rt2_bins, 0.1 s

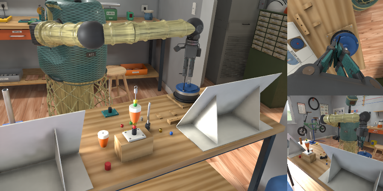R 694 306 181, 0 0 -100, -68 74 0, 3. Camera 1502 -578 613, -72 54 -44, 58 81 5

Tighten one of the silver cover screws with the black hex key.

0 129 127 128 128 128 90 255
